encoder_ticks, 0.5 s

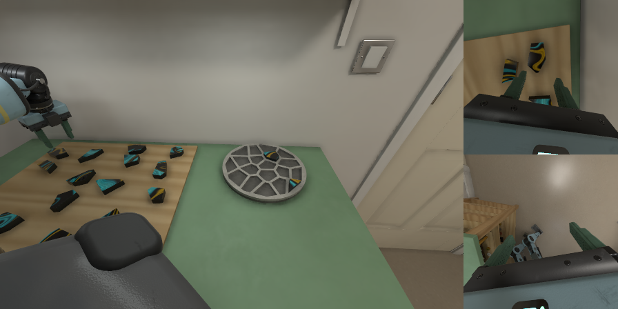R joints 72 115 -30 129 -67 87 -126, 306 -459 142, 0 1 -100, -50 -87 0, 110. L joints 114 105 -76 62 -100 91 63, 219 846 81, -5 18 -98, 96 27 0, 56. Torso joints 325. Base. Head 40 38. Camera 206 56 418, 60 51 -61, 64 -77 0
2872,3360,1706,3518,1286,3042,610,110,3343,3239,1185,2758,906,3084,2766,56,325,0,0,2048,2504,2479

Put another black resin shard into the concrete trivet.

2873,3362,1711,3516,1290,3046,609,110,3334,3224,1134,2660,928,3013,2693,56,322,0,0,2048,2504,2480
